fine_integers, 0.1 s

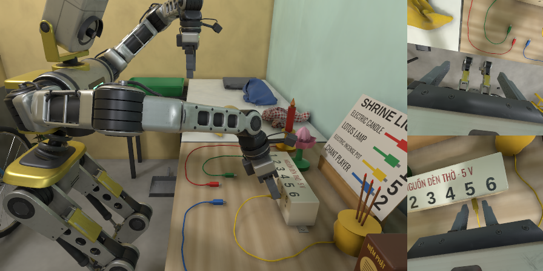R 631 -212 61, 43 3 -90, 6 -100 0, 32. L 393 95 308, 0 0 -100, 0 -100 0, 110. Base. Camera 463 -799 478, -3 91 -41, 100 4 1
63129,-21172,6107,-30505,-843,-6822,3170,39262,9497,30800,31411,19,0,11000,0,0,0

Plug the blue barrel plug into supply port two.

60673,-21103,7423,-30501,-860,-6778,3170,39246,9494,30810,31411,20,5,11000,15,0,3
